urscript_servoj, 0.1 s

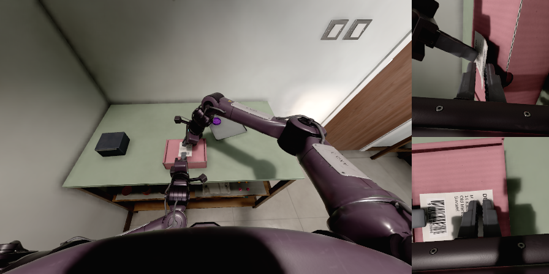R joints 70 13 -81 70 -64 -4 49, 532 91 87, 3 47 -88, 100 1 4, 6. L joints 3 30 -70 115 70 -31 -83, 454 88 94, 94 1 -34, -34 0 -94, 11. Torso joints 761. Base. Head -2 52. Camera 129 -3 655, 61 -2 -79, -3 -100 0
servoj([1.2298, 0.2202, -1.4111, 1.2205, -1.1111, -0.0635, 0.8618]) # right
rq_move(240) # right
servoj([0.0455, 0.5195, -1.2204, 2.0124, 1.2185, -0.5382, -1.4566]) # left
rq_move(229) # left
set_torso([0.761])
set_base([0.000, 0.000, 0.0000])
set_head([-0.0339, 0.9084])

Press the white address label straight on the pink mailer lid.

servoj([1.2283, 0.2177, -1.4133, 1.2171, -1.1100, -0.0648, 0.8613]) # right
rq_move(236) # right
servoj([-0.0201, 0.5262, -1.2048, 2.0753, 1.2406, -0.5005, -1.5171]) # left
set_torso([0.759])
